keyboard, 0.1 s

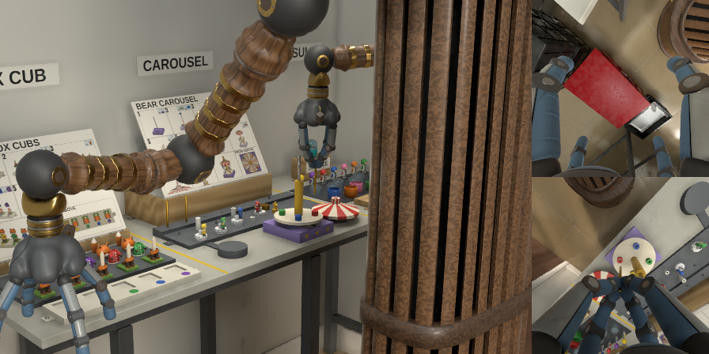R 141 477 1992, -1 100 0, -70 0 71, 0, tips 0 -10 179, 9 -1 179, 0 10 179, -10 0 179. L -372 587 1178, 0 100 0, 76 0 65, 195, tips 0 110 179, 110 0 179, 0 -110 179, -110 0 179. Base. Camera 1487, 0 25 97, 100 0 0

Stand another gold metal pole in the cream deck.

R> f7 x1
